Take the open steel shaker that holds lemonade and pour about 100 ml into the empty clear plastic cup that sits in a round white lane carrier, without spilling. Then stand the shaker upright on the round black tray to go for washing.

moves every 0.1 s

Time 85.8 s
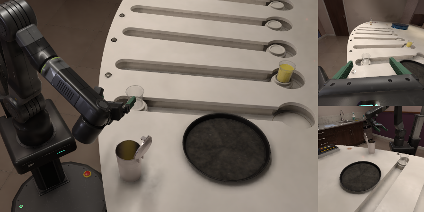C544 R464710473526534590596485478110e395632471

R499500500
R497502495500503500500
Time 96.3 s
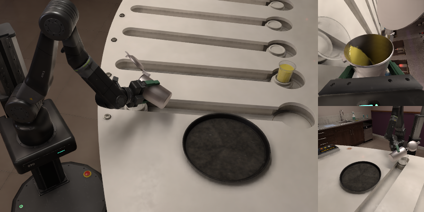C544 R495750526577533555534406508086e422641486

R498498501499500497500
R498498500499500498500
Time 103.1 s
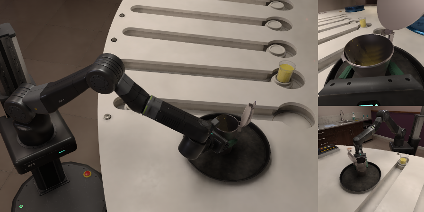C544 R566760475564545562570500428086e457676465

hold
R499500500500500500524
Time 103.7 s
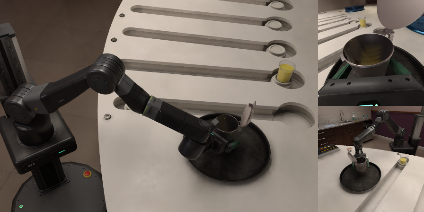C544 R566760475564546562570500428110e457677465

R498498501
R497497500
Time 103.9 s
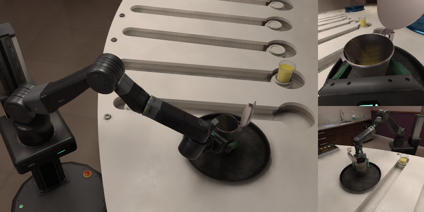C544 R566760475564546562570500428110e457677465

R490492493
R482486484
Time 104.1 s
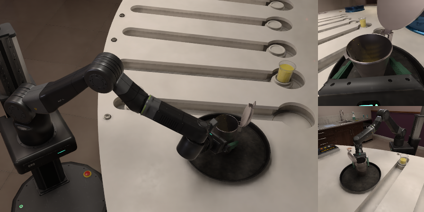C544 R563758473564546562570500428110e456675464

R475479477
R472474475
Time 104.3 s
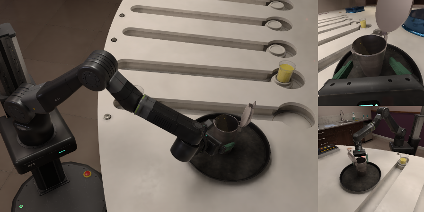C544 R558753467564545562570500428110e452671462

R471470474
R471468474
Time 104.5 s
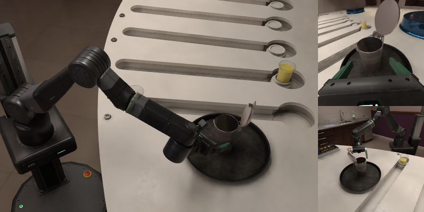C544 R552746461564545562569500428110e446666460

R472466475
R475465478
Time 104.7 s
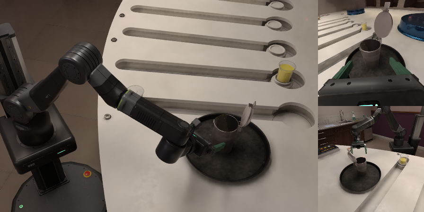C544 R546739455564545562569500428110e441661458

R479468482
R483473486
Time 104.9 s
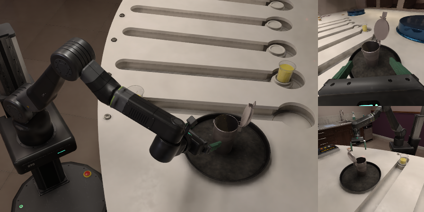C544 R542732451564546562569500428110e436657457

R490484492
hold
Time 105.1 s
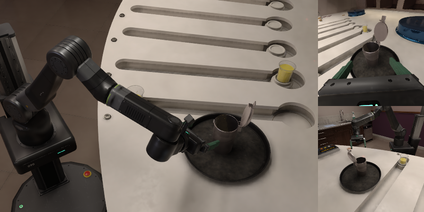C544 R540730450564546562570500428110e434655457

R499498500
R499498501
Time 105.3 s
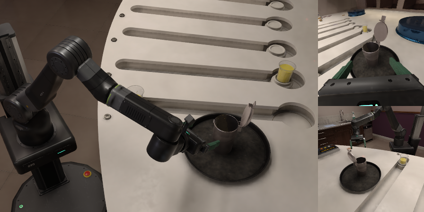C544 R540730450564546562570500428110e434655457

hold
hold
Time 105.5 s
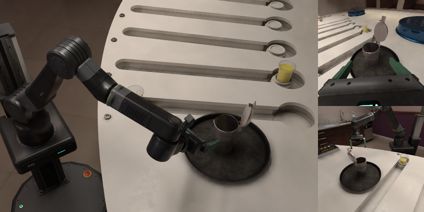C544 R540730450564546562570500428110e434655457

hold
hold
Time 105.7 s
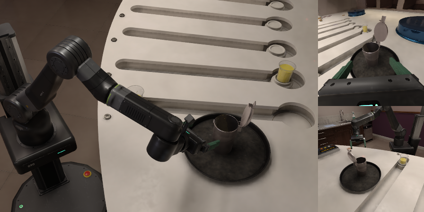C544 R540730450564546562570500428110e434655457

R498499501
hold
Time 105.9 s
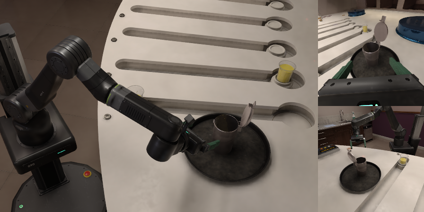C544 R540730450564546562570500428110e434655457

hold
hold
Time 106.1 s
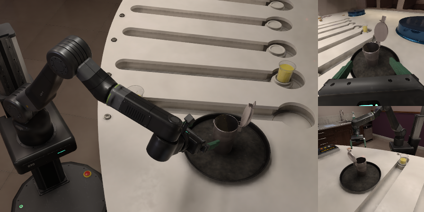C544 R540730450564546562570500428110e434655457

hold
hold
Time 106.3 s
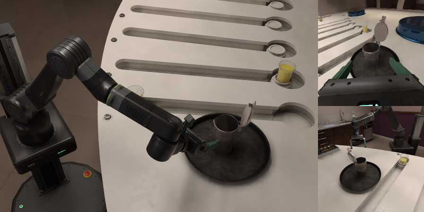C544 R540730450564546562570500428110e434655457

hold
hold
